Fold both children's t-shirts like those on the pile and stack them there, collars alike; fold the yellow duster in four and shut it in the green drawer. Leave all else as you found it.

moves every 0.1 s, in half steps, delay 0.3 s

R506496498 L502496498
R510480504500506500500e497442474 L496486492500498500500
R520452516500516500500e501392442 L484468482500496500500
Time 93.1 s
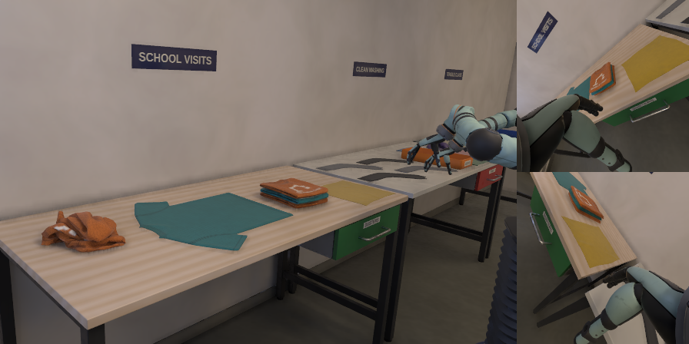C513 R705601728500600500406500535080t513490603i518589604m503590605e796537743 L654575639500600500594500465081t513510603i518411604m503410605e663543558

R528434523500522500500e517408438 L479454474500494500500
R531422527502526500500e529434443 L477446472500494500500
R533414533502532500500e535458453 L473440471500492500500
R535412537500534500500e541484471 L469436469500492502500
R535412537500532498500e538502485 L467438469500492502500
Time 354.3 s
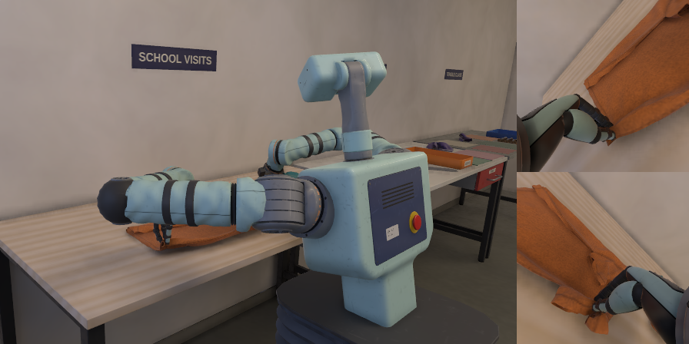C513 R508606593508599489441514580000t511534605i514544606m503543606e585549611 L442620544510599490570486430000t513468606i518457606m504455606e439564459

R445498561492480494500 L482494518492500492500
R447510559494480494500 L486498518492500492500
R453522553494480494500 L486502516492500494500
R457532547494480494500 L488508514492500494500
R463544539494480492500 L490512512494500492500
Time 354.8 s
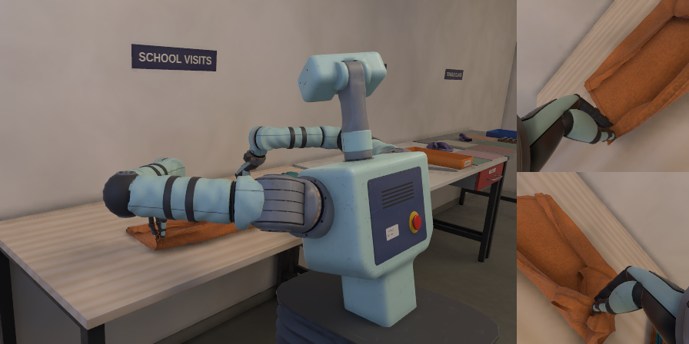C513 R495602607517597483430524568000t511534605i514544606m503542606e578552610 L437617548517597483569476432000t513468606i518457606m504455606e440563465

R469554529496480492500 L492516508494500492500
R480560520496480492500 L496520506492500492500
R490560512496482492500 L498520504492500494500
R496538504498488496500 L500510500
R502512498
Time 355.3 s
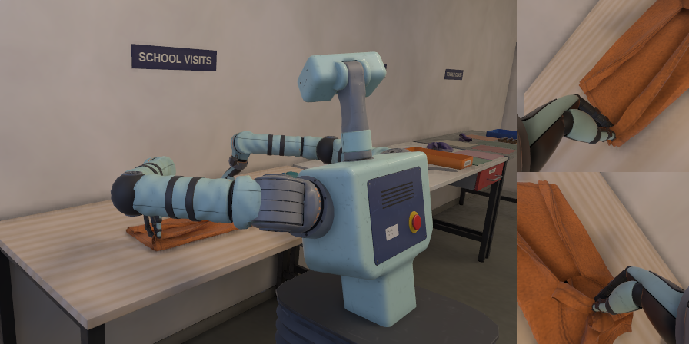C513 R482614621530593481421536549000t511534606i514544606m503542606e560564603 L434621552525593475566464434000t513468606i518457606m504455606e442566473

hold
hold
hold
hold
R498498500502500504500 L496498504502500502500
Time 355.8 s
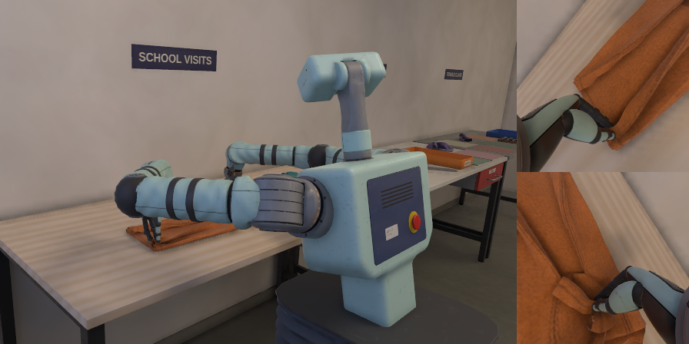C513 R482621622534592481419539543000t511533606i514544606m503542606e557567601 L433624552527592473565461435000t513468606i518457606m504455606e442566474

R496498504504500506500 L492498508504502502500
R496498504504500506500 L490498510504502504500
R494498504504500506500 L492498510506500506500i498513495
R498498500506498510500t503513495i503491497m501498498 L498498504508500508500t501485494i499507497m500502498
R502498496508498514500t502498498i503503499m501509499 L502498498510500510500t500499497i500495499m500494499e496498490
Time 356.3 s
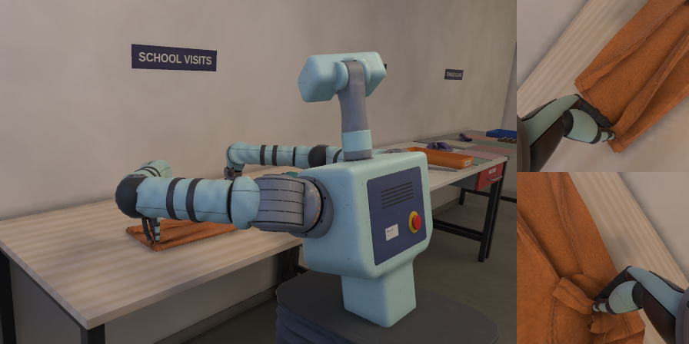C513 R481622622532593483418537544000t511534606i514544606m503542606e558567601 L432624554526593474565463434000t513468606i518457606m504455606e442567475

R506498496508498514500t501488499i502514500m501513500 L504496496512500510500t500509499i500486500m500488500
R506498494506496514500t500486499i500517500m500514500 L504496496512500510500t500511499i499483500m500487500
R504498494506496514500t500487499i500514499m500511500 L504498498512500512500t500512500i499488500m500491500
R504498496508498514500t500494500i500505500m500505500 L506498498512500512500t500506500i500496500m500497500
R504498496508498514500 L504498496512500510500t500502500
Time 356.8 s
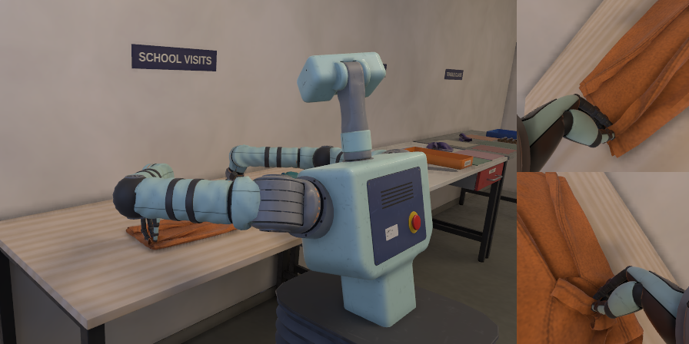C513 R480622623523597489414525544004t513531604i518547605m503549605e563568604 L431624555519596481568473431005t513469604i518452605m504450605e442567472

R502500496506496514500i500499500 L504498496512500510500
R496498498506496514500 L500498502512500512500i500501500
R490498500506496516500 L494498506512500512500
R488498504506496516500 L492498508512500510500
R488498504508498514500 L492498510512500510500
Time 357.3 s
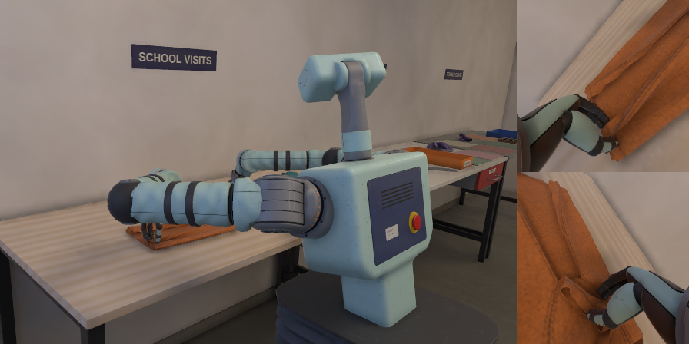C513 R479623622510599496410510543027t513519604i517559606m504559605e570571607 L431625555508599492570489429025t513480604i518442606m504442605e441568467

R488498504508498514500 L492500510512500512500
R488496502506496516500 L494500508512500512500
R488496502506496516500 L494498508512500510500
R488498504506498514500 L492498508510500510500
R484498504506498512500 L490498512508500508500
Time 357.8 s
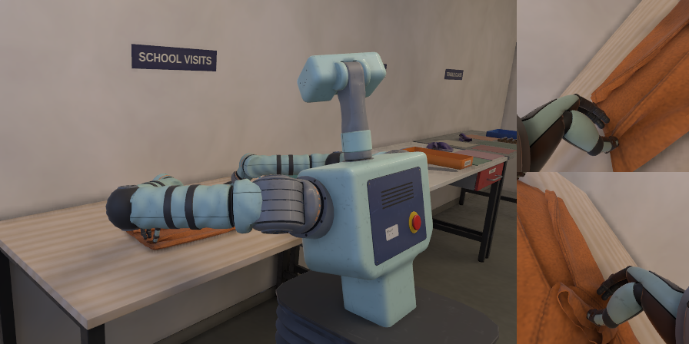C513 R475623624496600503408495540027t513519605i518559605m504559605e573574607 L428625558497600503570505429025t513480604i518442606m504442605e441571466

R482498504504498508500 L488498514
R482498506502500506500 L490498514502500502500
R482496506502500506500 L490496514504500504500
R482496506504500506500 L488496514
R482496504504502506500 L488498512502498502500
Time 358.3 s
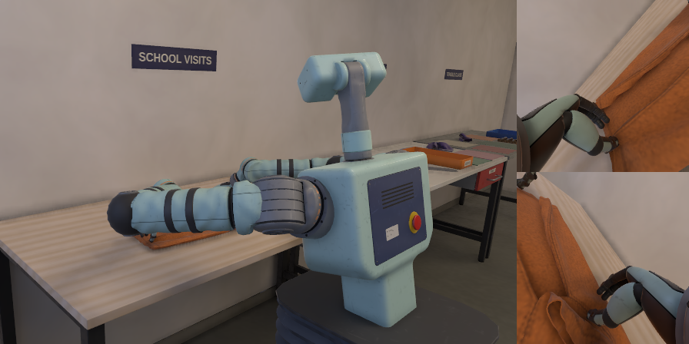C513 R470623625484598507409482537027t513519605i518559605m504559605e572577607 L425625562489599511569515430025t513480604i518442606m504442605e441573466

R482496504502500506500 L490496514502500502500
R482496506502500506500 L490494514502500502500
R488482508500500498500 L492482510498500498500t500499500
R494468506496500486500 L494468508494500494500
R498462504492500482500 L494464506492500492500e502470522
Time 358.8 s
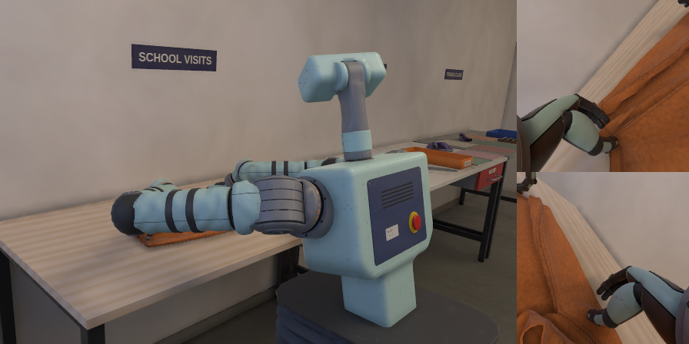C513 R464623627479597509410477537027t513519605i518559605m504559605e568578605 L421626566487598513569518430025t513480604i518442606m504442605e442575469

R500462502492500484500 L496466504492500492500
R502476500496500490500 L498476502
hold
hold
R502494498
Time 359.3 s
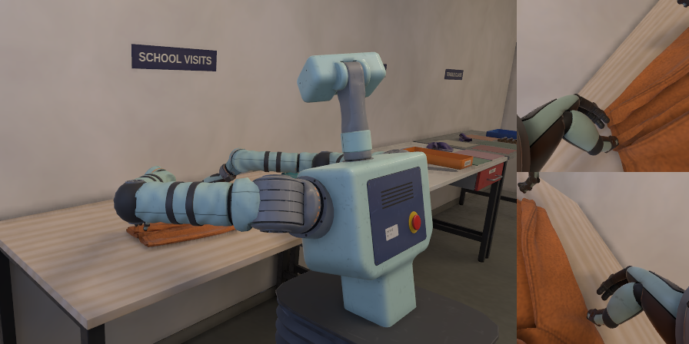C513 R462615629490599504408489537027t513519605i518559605m504559605e560571602 L419618569493599508570510429024t513479604i518442606m504442605e442568474

R508490500 L506492500498500500500
R532468507500498498500 L518470504496506498500
R558444515498494496500e544470525 L534448511496510496500
R572434519496494494500 L542436515496512496500
R574432521496494494500 L544434515494512498500
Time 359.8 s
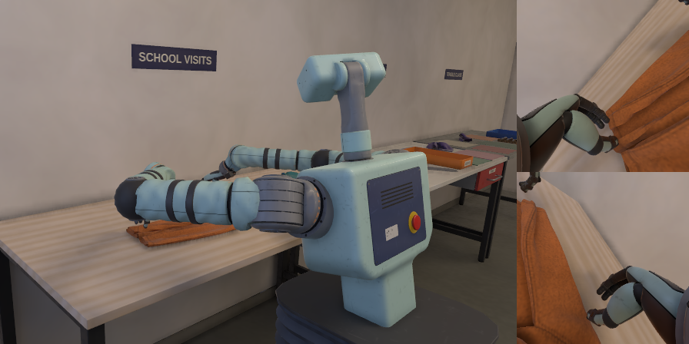C513 R465613630491600504408490537027t513519605i518559605m504559605e563570604 L420616569494600506569509428024t513479604i518442606m504442605e442567475

R572434521498492494500 L542436515494512496500
R570434521498492492500 L540436515496514496500
R570432521496494492500 L540436515496514496500
R566436517496494492500 L538440513494512496500
R542460509 L524462508
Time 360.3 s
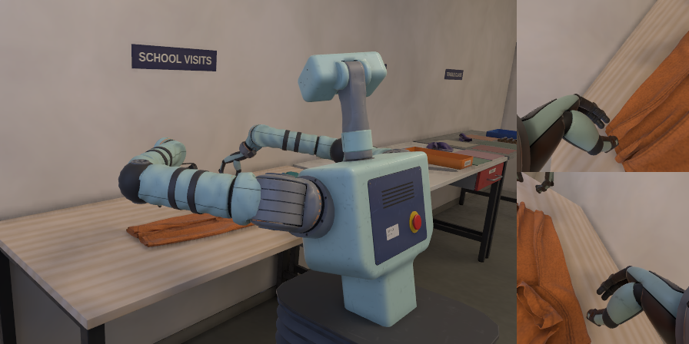C513 R484595637496600502405496531027t513520605i518559605m504559605e579560610 L431599574497600502560503420024t513479604i518442606m504442605e443558479

R514486502 L508486502
hold
L498498496
hold
hold
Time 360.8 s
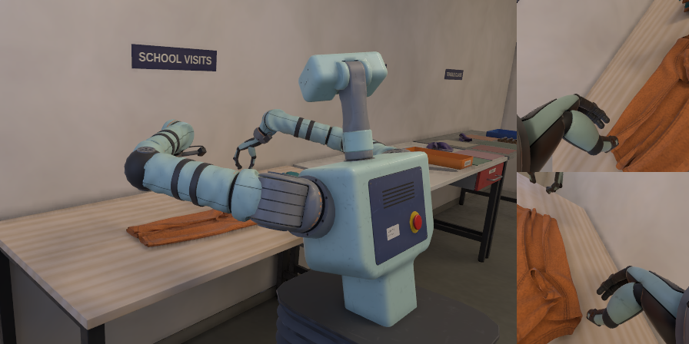C513 R493587639500600500404500528027t513520605i518559605m504559605e585556612 L437591576499600499555500417024t513479604i518442606m504442605e445554482

R504494496 L502496496
R502494496 L502496496
hold
hold
hold
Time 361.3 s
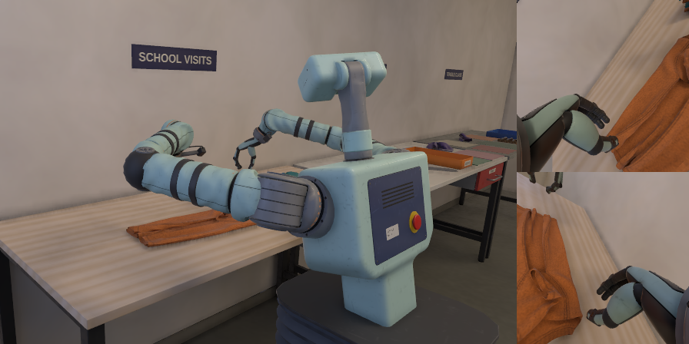C513 R493586639500600500404500528027t513520605i518559605m504559605e585556612 L437591576499600499555500417024t513479604i518442606m504442605e445554482

R496520476504502512500 L494522480500496500500
R491546456508502524500 L489550462500490498500
R489552450509502528500 L487558458502488498500
R489552450509504528500 L485558458502486500500
R489554450507502528500 L485558458500486500500
R489556448507502528500 L487558460500488500500
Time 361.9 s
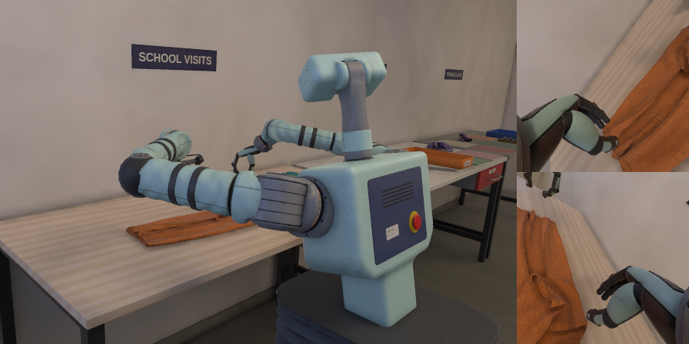C513 R491593634488599504405488529027t513520605i518559605m504559605e590560612 L435598570500600500560500420024t513479604i518442606m504442605e443556478

R489556448509502528500 L487558460500488500500
R489552452507502526500 L489556462500488500500
R493542470504502516500 L492546476
R496532490 L498534490
R496528498502500500500 L502528496e502512506
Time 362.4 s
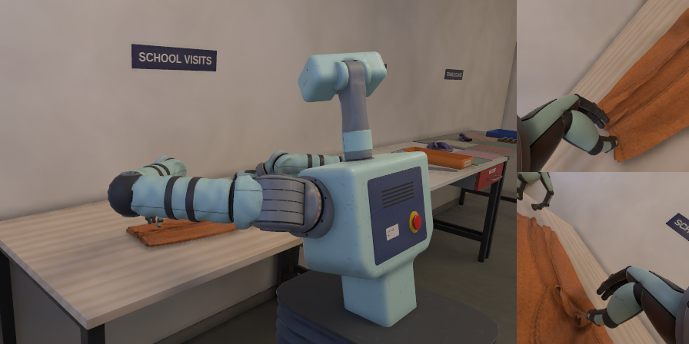C513 R487609620463592513413461530027t513519605i518559605m504559605e597575611 L431615560500600500569500428024t513479604i518442606m504442605e441564468

R496526498 L502526498
R498520498 L500518498
R498514498 L500512498
R498510498 L502508498
R498508500e492500500 L502508496
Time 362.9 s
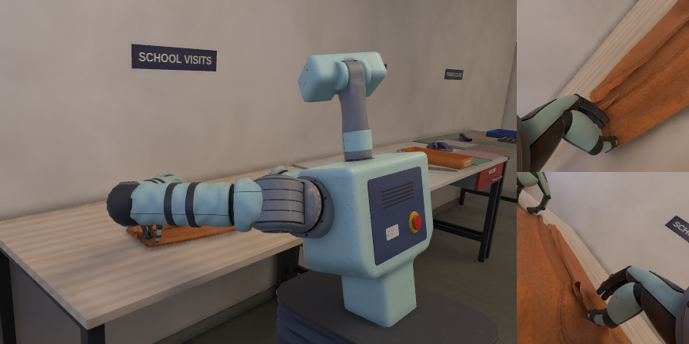C513 R485619618459590514415457530027t513519605i518559605m504559605e597587608 L430626557500600500570500429024t513479604i518442606m504442605e441569466

R488504504 L504504494
R474498507 L506500494
R468496507 L506500492
R470496509 L506500490
R470494507 L506500490m499500500
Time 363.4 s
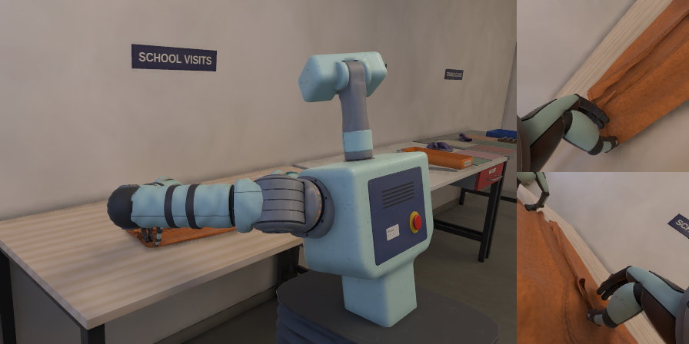C513 R481621619459590514415457530027t513519605i518559605m504559605e593588608 L430627557500600500570501429024t513479604i518442606m504443605e441570466

R470494507 L508500492
R470498509 L508500492i500501499
R470496511 L508500490
R470496509 L508500490
R470498509 L510500490m500499501
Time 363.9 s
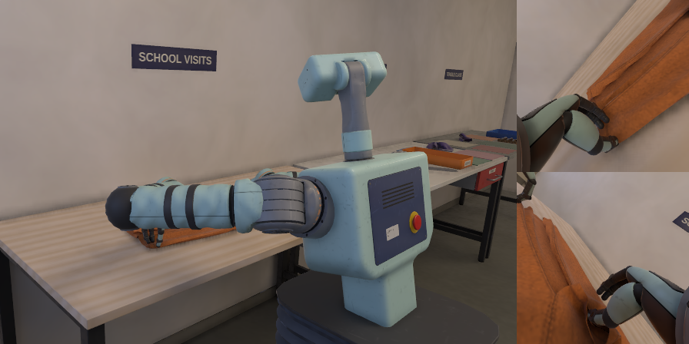C513 R472621622459590514415457530027t513519605i518559605m504559605e584587607 L432627555500600501570501429024t513479604i518442605m503443605e440570464

R470498509 L508500490
R472494507500500500500 L508496492
R480480508498500494500 L508480494
R492466506494500486500 L506464496m501500500
R498460506494500482500 L504454498i500500501
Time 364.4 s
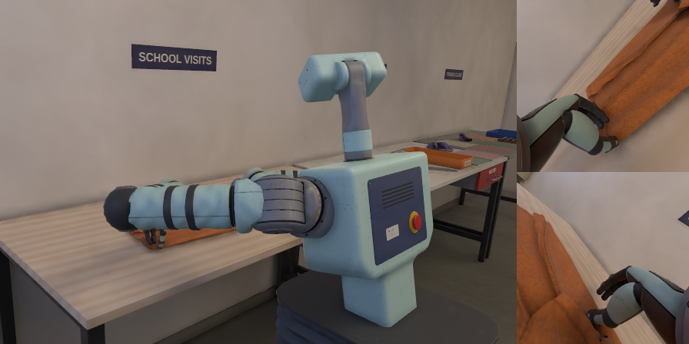C513 R463621625459590514415457529027t513519605i518559605m504559605e575585605 L434627553500600501570501429024t513479604i518443605m503442605e440570463

R504458506494500482500 L506452500
R528452513494498482500 L510450506500506500500
R552450523496494484500 L514448514500512500500
R561450527496492486500 L516448516500516500500
R563448529494492486500 L518448516500516500500
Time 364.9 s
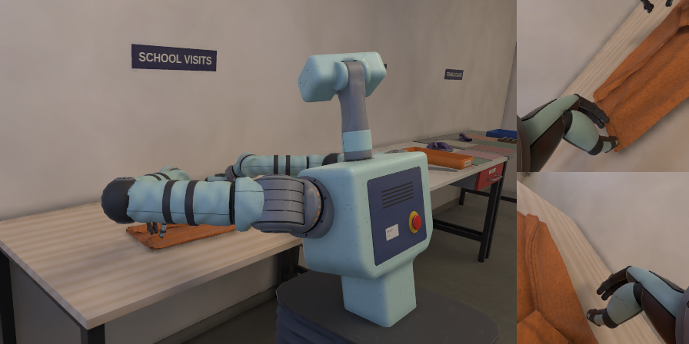C513 R465612628474596509409472531027t513520605i518559605m504559605e571572607 L435616554500600501569500427024t513479604i518443606m504442605e440564462

R563448529494492484500e528460511 L516446514500516500500
R561448527496492484500 L516448514500516500500
R561450527496492484500 L516450514500514500500
R561450527496492484500 L516448514500514500500
R561448527496492484500 L516448514500516500500e504478514
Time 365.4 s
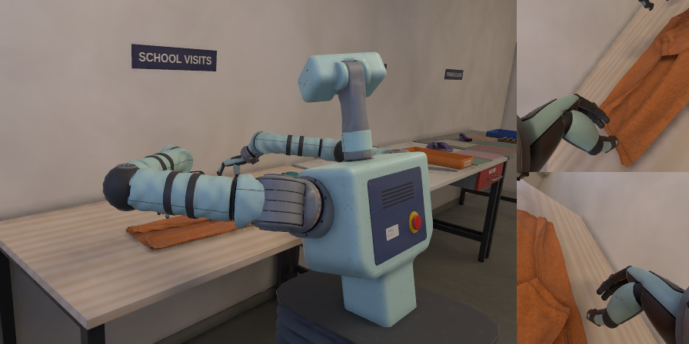C513 R480600635486599504404485525027t513520605i518559605m504559605e580563611 L439604558500600500558500419024t513479604i518443606m504442605e440559464

R558452525496492486500 L514452512500514500500e504480512
R536470515496496490500 L508470506500508500500e504488510
R512488504
L500496498
L500498498
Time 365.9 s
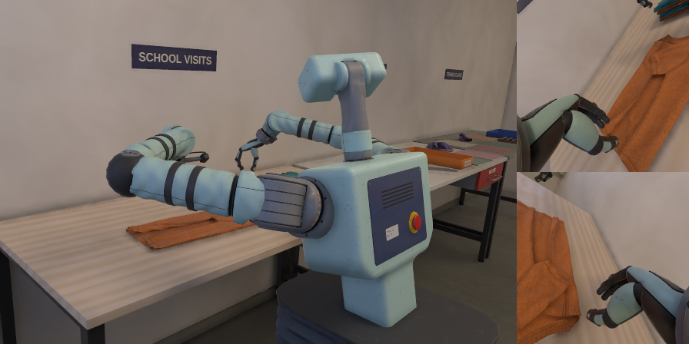C513 R496587642499600500402499518027t513520605i518559605m504559605e587554612 L443591562500600500546500411024t513479604i518443606m504442605e441552467

hold
hold
hold
R502498498 L500498498
hold
R500498498
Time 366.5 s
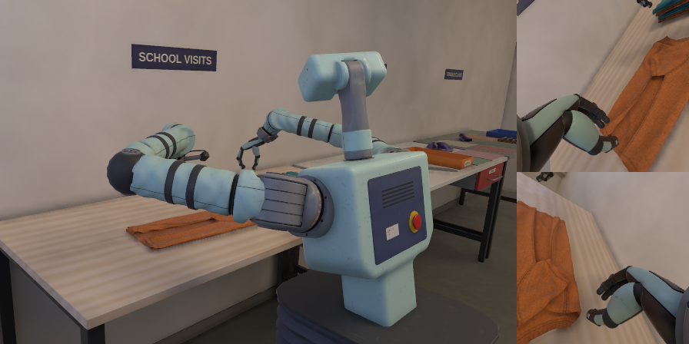C513 R497587643500600500402500518027t513520605i518559605m504559605e586554612 L443591562500600500546500411024t513479604i518443606m504442605e441552468

hold
hold
R504496498
R508496496 B501500501
R512496494 B503501502
R516498496 B505501503
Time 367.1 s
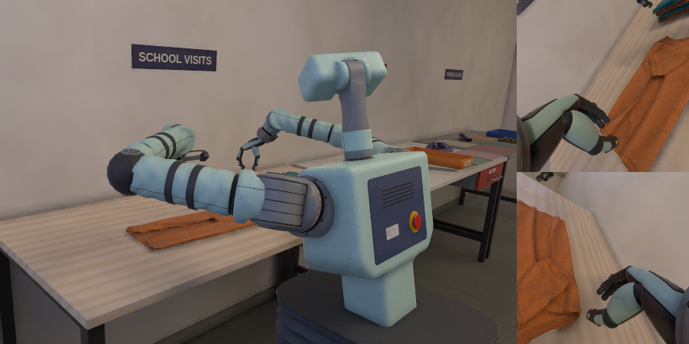C513 R497587643500600500402500519027t513520605i518559605m504559605e586554612 L442591562500600500546500411024t513479604i518443606m504442605e441552468

R518498496500502500500 B507501503
R524496494 B508502504
R530496493500502500500 B509502505
R534496489 B511502506
R536496491500502500500 L502496498 B512503507
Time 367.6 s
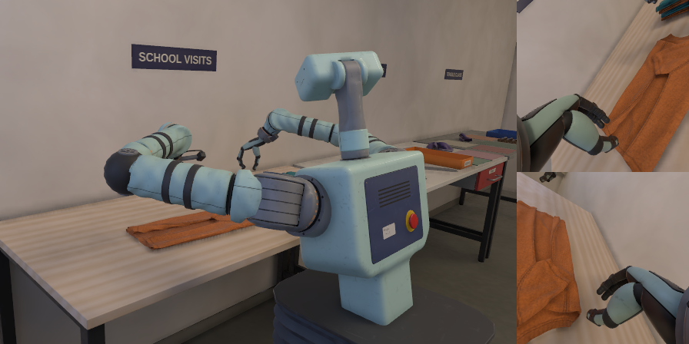C513 R497587643500600500402500518027t513520605i518559605m504559605e587554613 L439591563500600500547500412024t513479604i518443606m504442605e439552468

R538498493500504500500 B513503507
R540498491 B514503507
R544496489498502500500 B515503508
R546496489498504500500 B515503508
R546496489 B515503508
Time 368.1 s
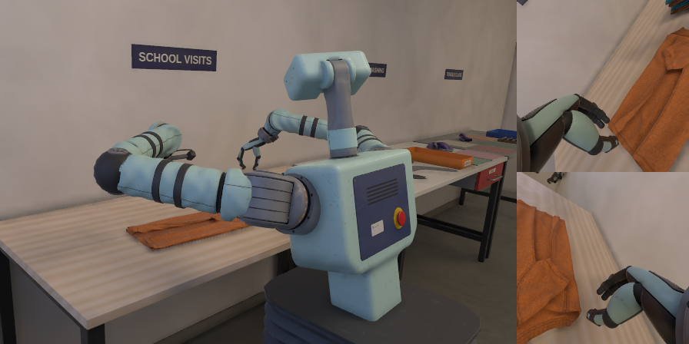C513 R497587643499600501402499518027t513520605i518559605m504559605e590552618 L431591563500600500550500413024t513479604i518443606m504442605e433552468

R546496489500502498500 B515503508
R546496489500504498500 B516503509
R544496489500504500500 B516503509
R542498489 B515503508
R542498489498502500500 B514503507
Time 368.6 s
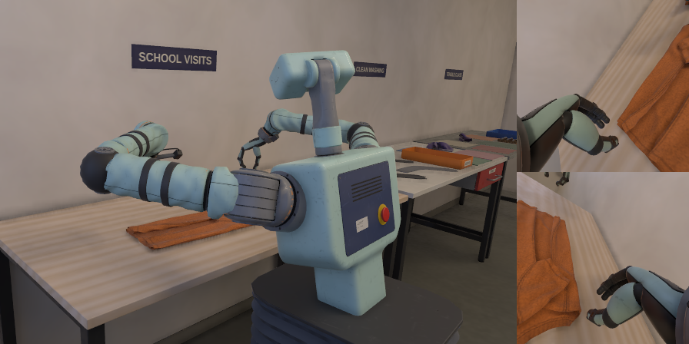C513 R497587643500600500402500519027t513520605i518559605m504559605e591549622 L421591563500600500553500415024t513479604i518443606m504442605e426552468

R542496491498504500500 B513503507
R540494491 B513503507
R534496491500502498500 B512503506
R528498493500502498500 B510502506
R526496493 B509502505
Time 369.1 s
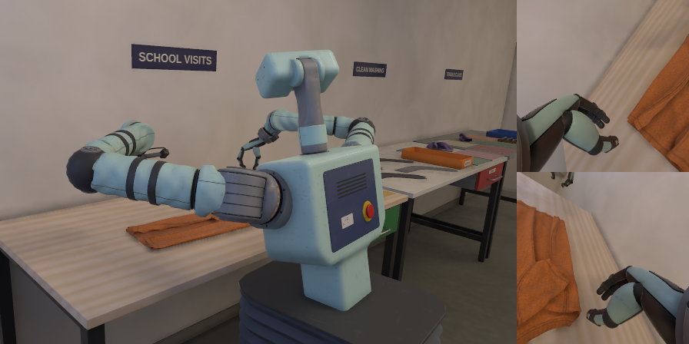C513 R497587643499600500402499519027t513520605i518559605m504559605e592546623 L412591563500600500555500416024t513479604i518443606m504442605e420552468

R524494492500502500500 B507502504
R518496494 B506501503
R514496494 B504501502
R510498498 B503501502
hold
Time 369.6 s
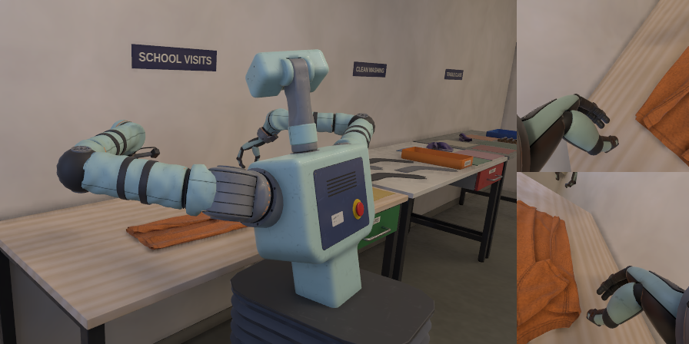C513 R496587643500600500402500518027t513520605i518559605m504559605e592543623 L406591562500600500556500417024t513479604i518443606m504442605e416552468

hold
hold
hold
B500498495
B500493481
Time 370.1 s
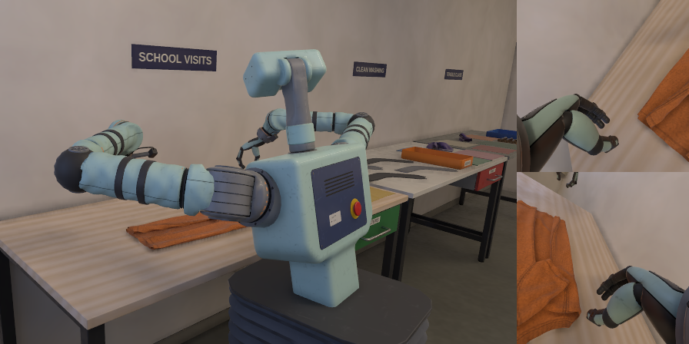C513 R496587643500600500402500518027t513520605i518559605m504559605e591542623 L405591562500600500557500418024t513479604i518443606m504442605e415552468

B501488466
B501486460
B500487465
B500492480
hold
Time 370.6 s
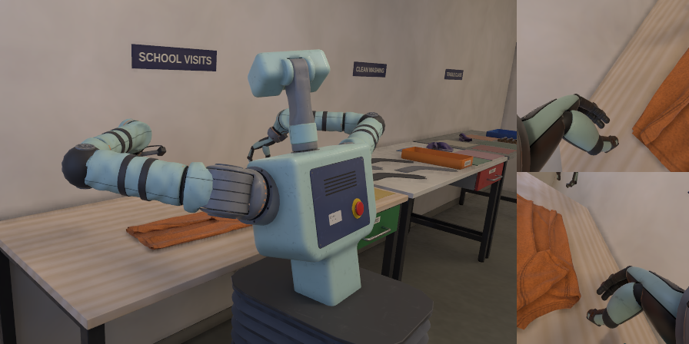C513 R509587649500600500403500525027t513520605i518559605m504559605e600542622 L412591575500600500551500414024t513479604i518443606m504442605e415552478

hold
hold
hold
hold
hold
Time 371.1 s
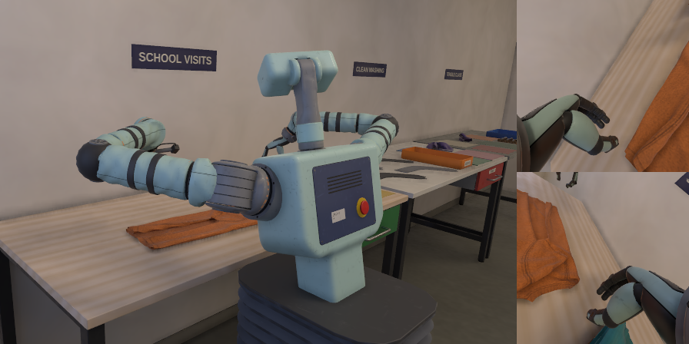C513 R518587652500600500405500530027t513520605i518559605m504559605e611542621 L418591583500600500546500411024t513479604i518443606m504442605e416552489

hold
hold
hold
R486502500500488500500t500499500i500501500m500501500 L540498505500514500500t500501500i500499500
R472506503500476500500i500502500m500502500 L582496516500526500500t500503500i500497500m500497500
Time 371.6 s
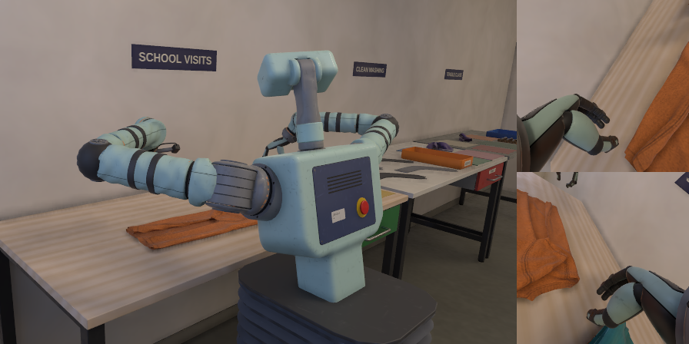C513 R519587653500600500405500530027t513520605i518559605m504559605e611542621 L418591584500600500546500411024t513479604i518443606m504442605e417552489

R466508505500474500500 L594496520500530500500
R466508505500474500500t500499500 L594498518500530500500
R466508503500474500500 L592498516500530498500
R466506501502474500500 L592496514500530498500
R466506501502474500500 L592496514500532500500
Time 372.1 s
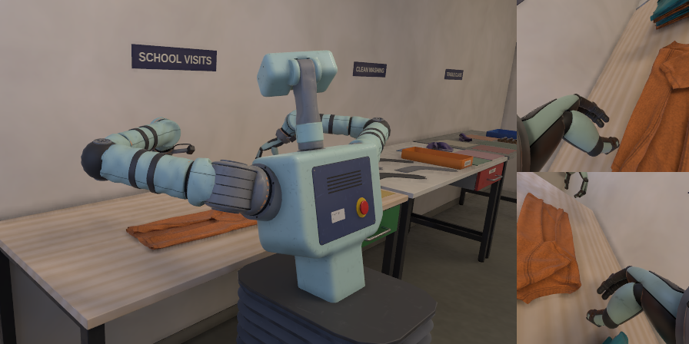C513 R513589654500600500401500514029t513519605i518561605m504560605e605546625 L435591588499600500529500404029t513481605i518440606m504440605e417553494

R466508503500474500500 L592496516500532500500
R466508505500474500500 L592498516500530498500
R468508503502474502500 L590500518502530498500
R472514495502476502500 L581510526502528498500
R478522490500478500500 L571522531500528498500
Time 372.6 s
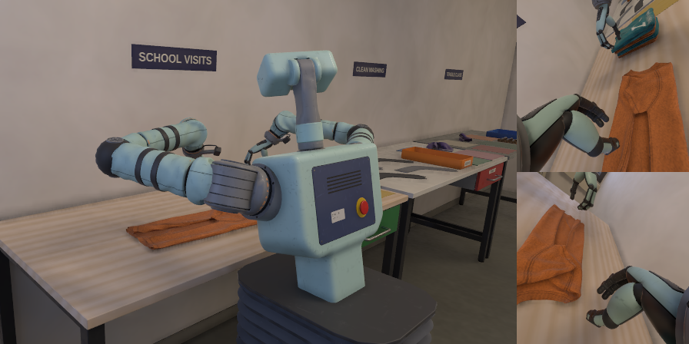C513 R503592656501600499401501488030t512518605i518561605m504561605e593553631 L461591593499600499499499400030t513482605i518440606m504439605e421554505

R480524490500480500500 L567528535500526500500
R480524488502480500500 L567528537502526500500
R480526488502478500500 L567528537502526500500
R480524488500478500500 L565528535502526500500
R480524488500478500500 L565528535502526498500
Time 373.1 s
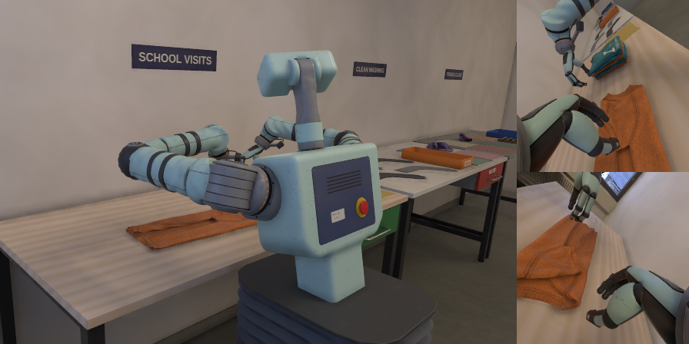C513 R496598655500600500406500466030t512518605i518561605m503561605e583559633 L482596602500600499472499404030t513482605i518440606m504439605e429558520

R480524488502480500500 L565528535500526498500
R480524488502480500500 L565530537502526500500
R482526490500480500500 L563530535502524500500
R484530488500486500500 L545534527502516500500
R486532488502494500500 L526540519
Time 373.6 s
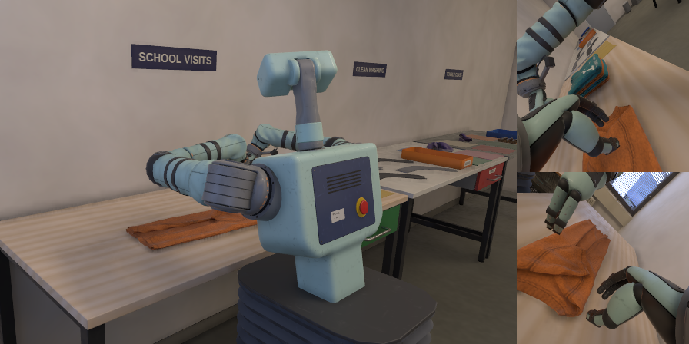C513 R490607653500600500415500447030t512518605i518561605m504561605e574565634 L501605613500600499449499414030t513482605i518440606m504439605e443566534

R488534488502496500500 L518542516
R490532488 L516538514
R494518492500498500500 L510522506
hold
hold
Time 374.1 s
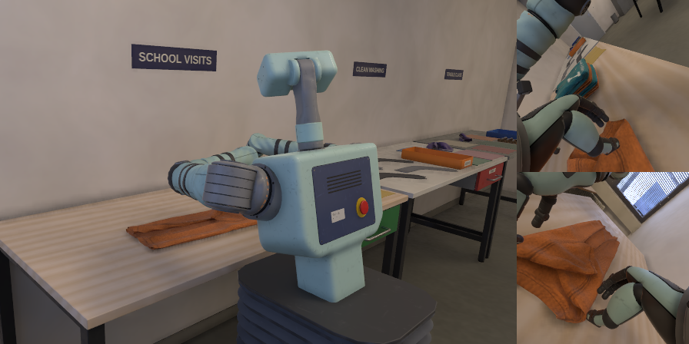C513 R486617650500600500421500439030t512518605i518561605m504561606e567572633 L512617621500600500441500420030t513482605i518440606m504439605e457574541

hold
hold
hold
L498496498
hold
hold
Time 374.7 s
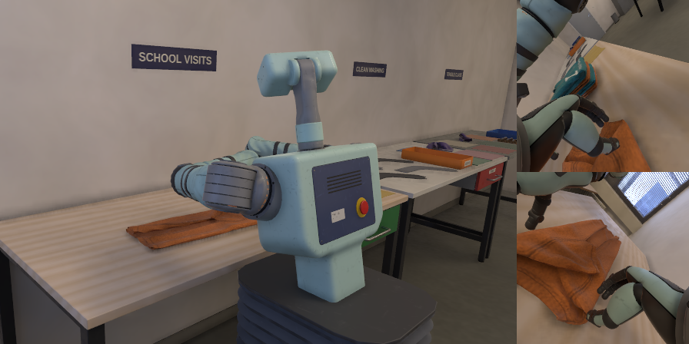C513 R486618650500600500421500438030t512518605i518561605m504561606e567572632 L512618621500600500441500419030t513482605i518440606m504439605e458575541

hold
R502508496t500499500m500501500e496500500 L502508498t500501500i500499500
R502518496 L504518500
R504520498 L504520500
R504520498 L504520500
R502520496 L504520498500500500500
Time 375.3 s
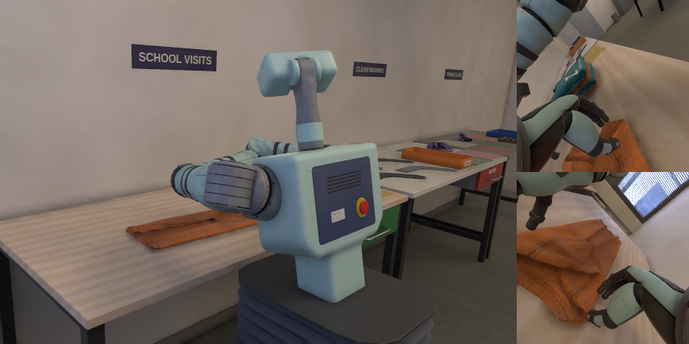C513 R486620650500600500421500438030t512518605i518561605m503561606e567573633 L512620621500600500441500420030t513482604i518439606m504439605e458576542

R500516496 L502518496
R500516498 L500516496
R500516498 L500514496
L500508496
hold
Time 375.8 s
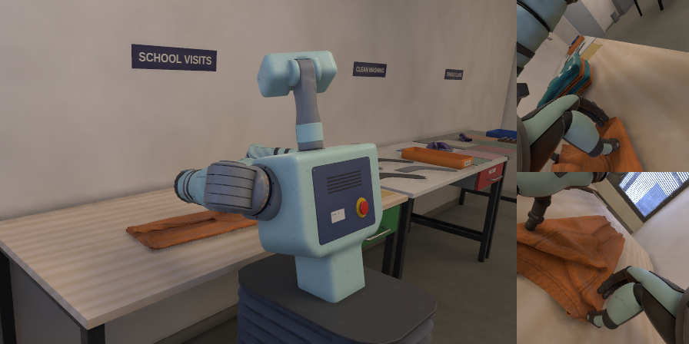C513 R486626650500600500421500438031t512518605i518561605m503561606e567576632 L513626622500600500441500419031t513482605i518439606m504439605e460580541

hold
R500502498500500500500
Rt500503500i500499500m500498500 Lt500498501i500504500m499503500
Rt500505500i500496500m500496500 Lt500496500i500506500m500505500
R498502496t500505500m500496500 L498502496t500495500i500507500m500505500
R498502496t500505500m500496500 L496502494t501494500i500507500m500505500
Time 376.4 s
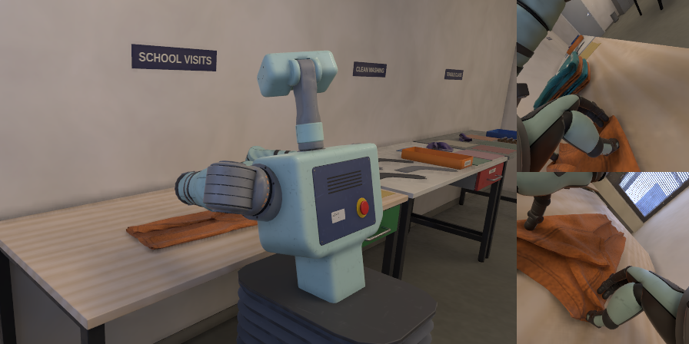C513 R486628650500600500421499438030t512518605i517560605m503561605e566577632 L513628622500600500441500419031t512482604i518439606m504439605e460581541

R498502496t500505500i500496500m500496500 L496502494i500507500m500505500
R498502496m500496501 L496502496t500495500i500507500m500506500
R498502496t500504500i500497501m500496501 L496502496t500494500i500507500m500506500
R498502496t500505500i500497501m500496501 L496502494t500494499i500508499m500506499
R498502496t500505500i500496500m500495500 L496502494t500493500i500508499m500506500
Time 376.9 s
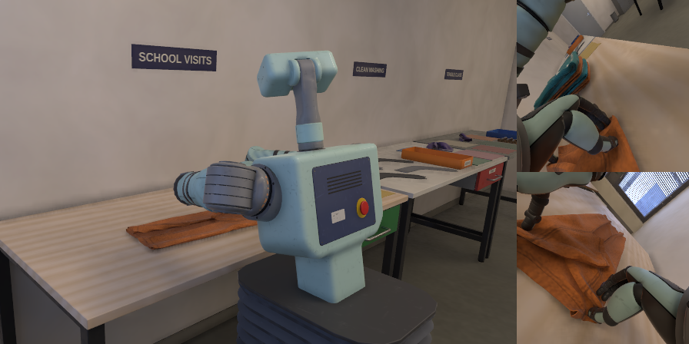C513 R486628649499600500421499438020t513523605i517556605m503556605e566577632 L512627621500600500441500419019t512478605i518447606m504445606e460581541

R498502496t500506500i500494500m500494500 L496502496t500493499i500508498m500506499
R498504496t500506500i500494500m500494500 L496502496m500506499
R496502496t500507500i500494500m500494500 L496504494t500498499i500505498m500507499
R498504496t500508499i500493499m500494499 L498502494
R500504496t500509499i500493499m500494499 L498502496i499500500m500506500
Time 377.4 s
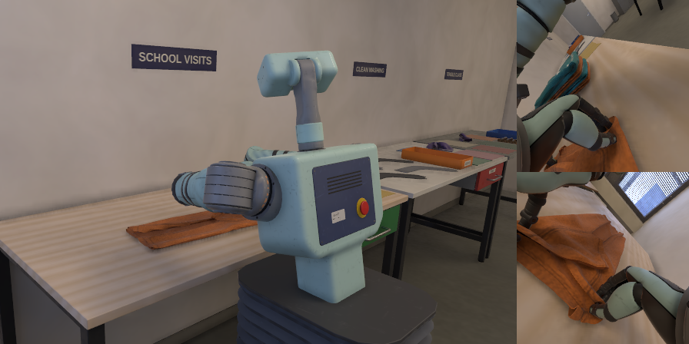C513 R485627648499600500421499438010t513528605i517551605m503551606e566577632 L512627620500600500441500419006t512473605i518457606m503453606e458581540

Rt499504499i500493499m500494500 Lt501495499i499501500m500501499
Ri500498499m500494499 Lt502489497i499505498m500503498
Rt500509498i500496499m500498499 Lt502483495i499511496m501504497
Rt500517496i500493498m501497498 Lt502482494i499511495m501506497
Rt501523493i499490496m501495497 Li498511495
